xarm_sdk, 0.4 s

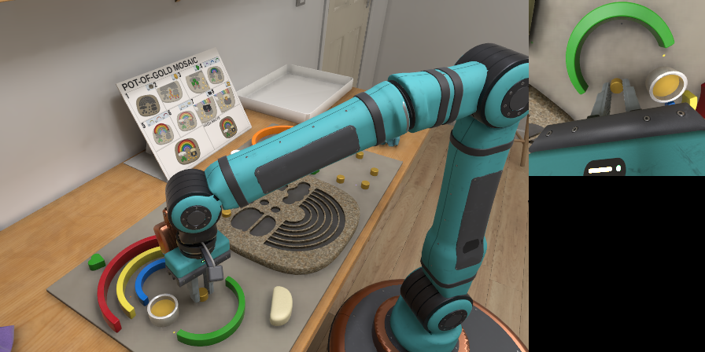R 319 543 31, 0 0 -100, -1 100 0, 21. Camera -124 783 645, 61 -55 -57, -65 -76 2
arm.set_servo_cartesian([319.1, 542.9, 31.0, 179.7, -0.2, -179.5])
arm.set_gripper_position(166)

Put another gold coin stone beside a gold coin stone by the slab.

arm.set_servo_cartesian([355.5, 497.6, 79.5, 179.6, -0.1, -179.5])
arm.set_gripper_position(0)
